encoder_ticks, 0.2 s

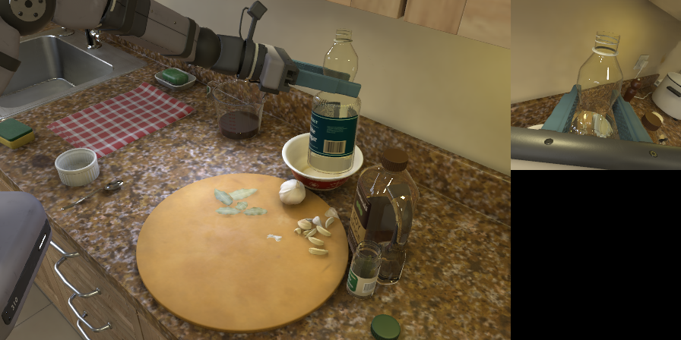R joints -42 36 89 73 -41 115, 674 321 274, 96 2 -27, 7 -98 17, 53. Torso joints 869. Camera 470 -424 655, 4 79 -61, 100 -4 1
1570,2453,3058,2880,1580,3352,53,869

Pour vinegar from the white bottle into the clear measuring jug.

1524,2437,3075,2877,1573,3266,43,869
